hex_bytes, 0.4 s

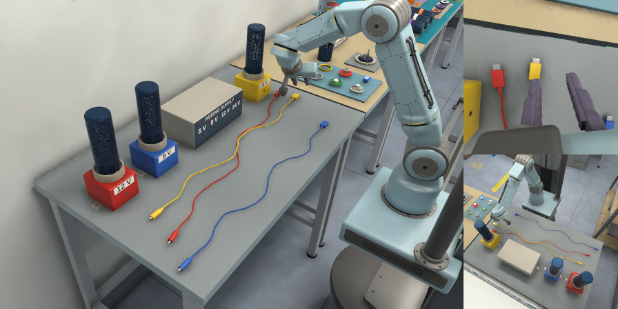R 245 698 1279, 33 84 43, 93 -22 -30, 29. Camera 773, 2 63 78, 100 -3 0

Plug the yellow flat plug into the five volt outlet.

7DD78185583C75BB8A97B
